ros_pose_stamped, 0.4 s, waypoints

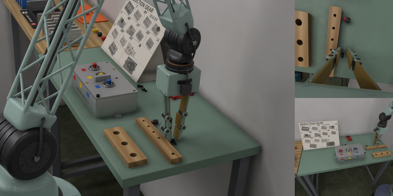R 181 -522 31, 0 1 -100, 4 -100 -1, 26. Base. Camera -1006 161 869, 80 -39 -46, -41 -91 5
pose: {position: {x: 0.1806, y: -0.5219, z: 0.0308}, orientation: {x: -1.000, y: -0.018, z: 0.002, w: 0.006}}
gripper: {position: 0.0262}
base: {forward: 0.0000, left: 0.0000, turn_left: 0.000}

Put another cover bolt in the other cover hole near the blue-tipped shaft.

pose: {position: {x: 0.1813, y: -0.5215, z: 0.0247}, orientation: {x: -1.000, y: -0.015, z: 0.002, w: 0.000}}
gripper: {position: 0.0000}
base: {forward: 0.0002, left: 0.0000, turn_left: 0.000}
